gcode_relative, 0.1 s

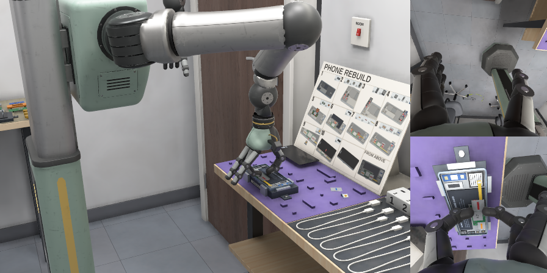R 423 -180 39, 0 0 -100, -100 1 0, 13, tips 0 -17 129, 23 102 129, 0 13 130, -23 99 133. L 379 349 255, 0 0 -100, 0 -100 0, 126, tips 0 76 145, 23 -74 147, 0 -74 147, -23 -74 147. Base. Camera -225 -1324 632, 36 87 -34, 92 -40 -4

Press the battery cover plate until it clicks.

T1 G91 G1 X0.0 Y0.2 Z-0.6 A0.0 B0.0 C0.0 S5.0
T1 M100 (middle) 0.0 -1.5 0.0
